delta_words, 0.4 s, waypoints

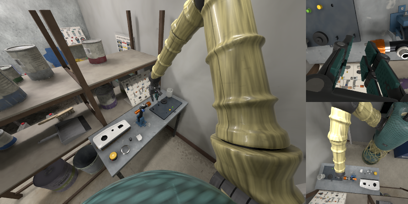R 11 562 684, 0 97 23, -94 7 -32, 26. Base. Head -19 42. Camera 801, 0 67 75, 100 0 0

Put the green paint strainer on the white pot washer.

R right 60 down 10 away 20 tipaway 8 ccw 42 tipright 14 B500500500
